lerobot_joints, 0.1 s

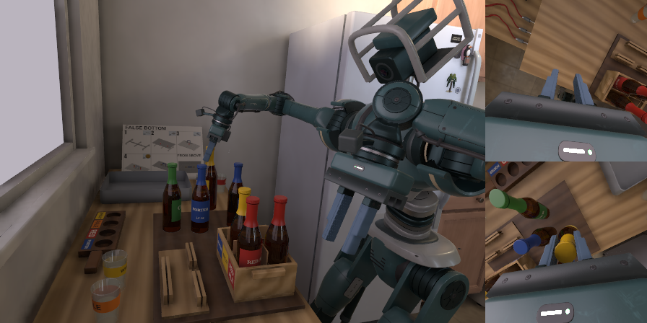R joints 115 69 -110 108 -96 79 57, 486 -366 1049, 31 -9 -95, -31 -95 -1, 30. L joints 98 78 -80 126 -95 93 59, 404 329 1084, 34 6 -94, 20 -98 1, 30. Torso joints 415. Base. Camera 670 688 1291, -28 -93 -23, -96 27 6
{"right_j1.pos": 115.5, "right_j2.pos": 69.0, "right_j3.pos": -110.3, "right_j4.pos": 107.6, "right_j5.pos": -95.8, "right_j6.pos": 79.4, "right_j7.pos": 56.6, "right_grip.pos": 27, "left_j1.pos": 98.5, "left_j2.pos": 78.0, "left_j3.pos": -80.1, "left_j4.pos": 126.4, "left_j5.pos": -94.6, "left_j6.pos": 92.8, "left_j7.pos": 59.2, "left_grip.pos": 28, "t1.pos": 414.8, "forward.pos": 0.0, "left.pos": 0.0, "turn_left.pos": 0.0}

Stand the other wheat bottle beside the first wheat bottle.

{"right_j1.pos": 121.1, "right_j2.pos": 67.4, "right_j3.pos": -107.1, "right_j4.pos": 105.0, "right_j5.pos": -90.9, "right_j6.pos": 86.5, "right_j7.pos": 54.4, "right_grip.pos": 0, "left_j1.pos": 98.5, "left_j2.pos": 78.1, "left_j3.pos": -80.1, "left_j4.pos": 126.5, "left_j5.pos": -94.6, "left_j6.pos": 92.8, "left_j7.pos": 59.2, "left_grip.pos": 28, "t1.pos": 414.8, "forward.pos": 0.0, "left.pos": 0.2, "turn_left.pos": 0.0}
